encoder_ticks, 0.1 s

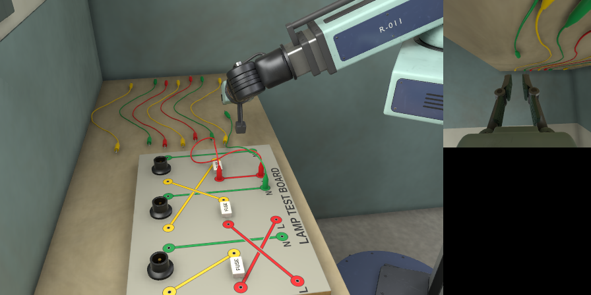R joints -27 65 11 16 -61 -69 -73, 551 46 45, 48 -67 -57, 81 58 0, 21. Torso joints 706. Base. Camera 119 967 528, 38 -76 -53, -90 -44 -2
1742,2783,11,16,1359,1259,1218,21,706,0,0,2048

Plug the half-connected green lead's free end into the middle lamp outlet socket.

1772,2754,4,9,1320,1363,1194,21,706,0,0,2048
